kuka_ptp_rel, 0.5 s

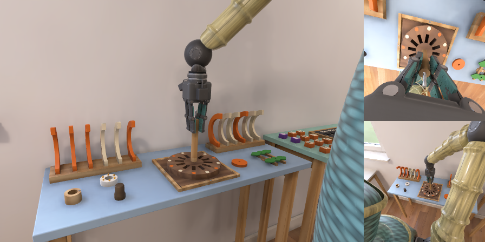R joints 148 16 23 115 -37 -45 54, 654 -142 157, 0 -1 -100, -24 -97 1, 19. Torso joints 509. Camera 106 321 348, 78 -58 -24, -59 -81 3

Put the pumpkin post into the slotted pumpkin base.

PTP_REL {A1 3.59, A2 -12.43, A3 -10.18, A4 -0.33, A5 23.12, A6 5.45, A7 44.34}
GRIP(14.3)
